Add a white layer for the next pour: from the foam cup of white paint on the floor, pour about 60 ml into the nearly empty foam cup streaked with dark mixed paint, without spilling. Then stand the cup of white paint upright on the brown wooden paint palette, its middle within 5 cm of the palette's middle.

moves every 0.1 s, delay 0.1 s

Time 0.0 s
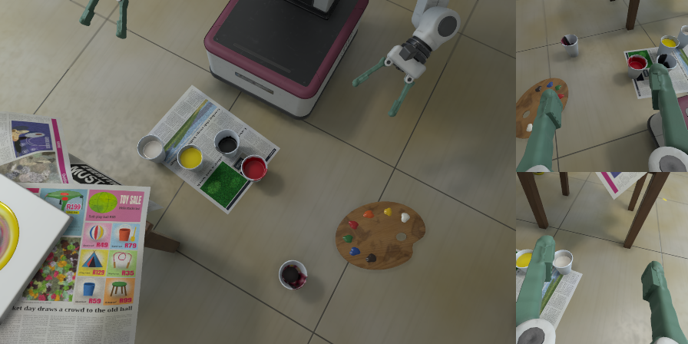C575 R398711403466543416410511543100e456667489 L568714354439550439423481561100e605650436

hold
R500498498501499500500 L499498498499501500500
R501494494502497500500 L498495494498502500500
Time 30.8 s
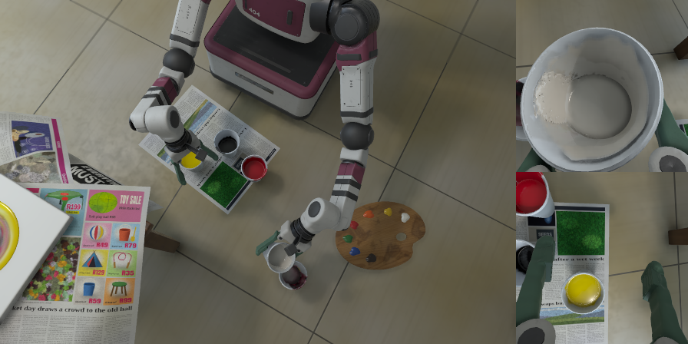C575 R455764324526591467422500438100e442740397 L507777262440561448421466551071e567744343

L543498508489500488500
L548500508490499491500
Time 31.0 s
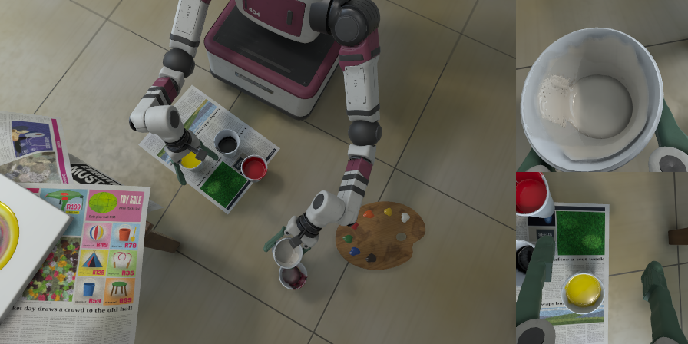C575 R455764324526591467422500438100e442740397 L514776263446562443419480555071e574746346

L550501509492499493500
L550502509495499494500
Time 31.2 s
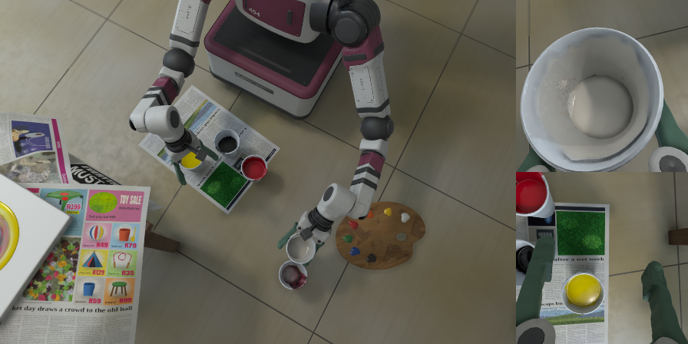C575 R455764324526591467422500438100e442740397 L525776265451561438417490555071e583746350

L550503508496500496500
L550505507497500498500
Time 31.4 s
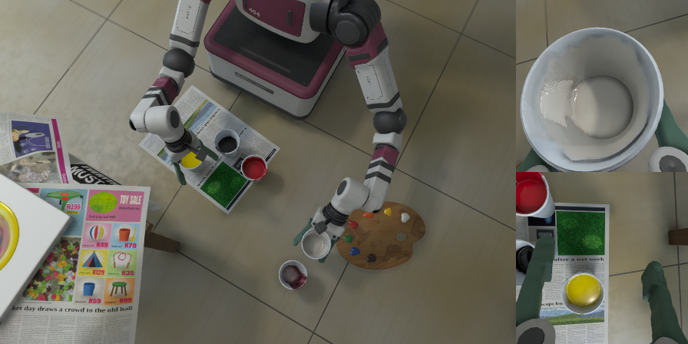C575 R455764324526591467422500438100e442740397 L536776267454560435417496555071e592744355

L550507507499499498500
L550508507
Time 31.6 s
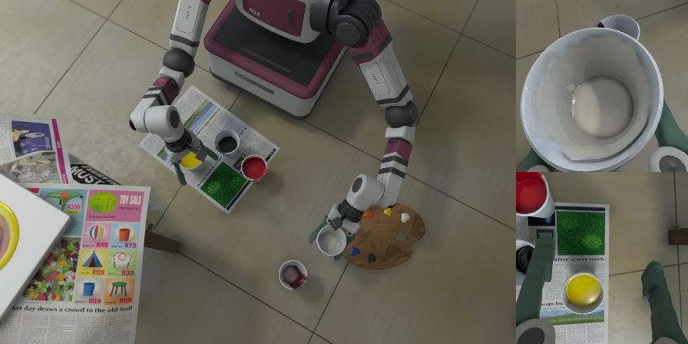C575 R455764324526591467422500438100e442740397 L544777269455560434417499555071e599742359

L550510507499499500500
L549512507
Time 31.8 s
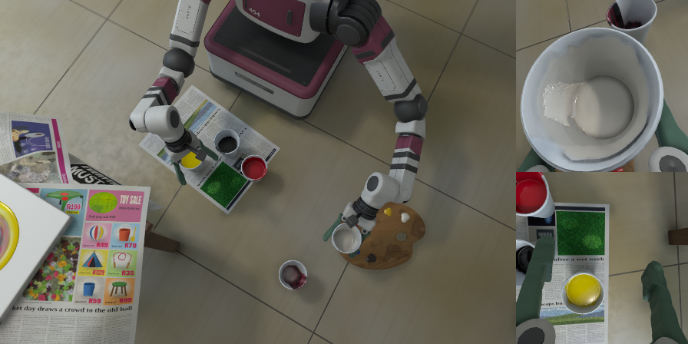C575 R455764324526591467422500438100e442740397 L556779270456560433416500555071e604740362

L548513507500499500500
L547515507
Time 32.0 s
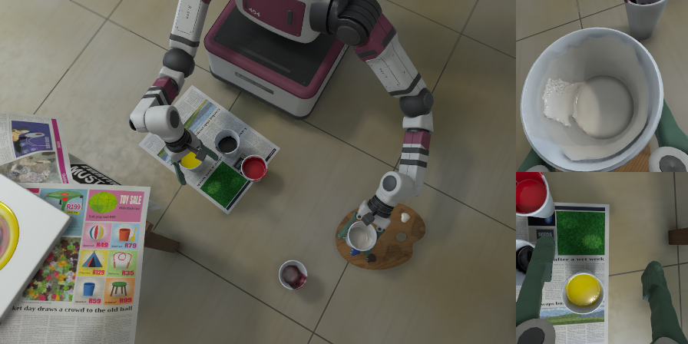C575 R455764324526591467422500438100e442740397 L567781272456560433416500555071e608740366

L543518507
L537520506499499500500
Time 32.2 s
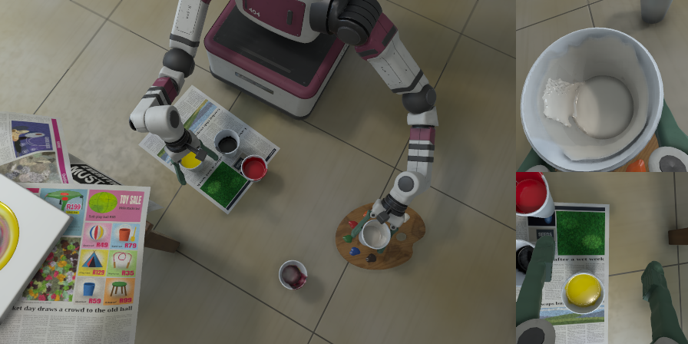C575 R455764324526591467422500438100e442740397 L577784273456560433416500554071e609739368

L526518504
L516514502
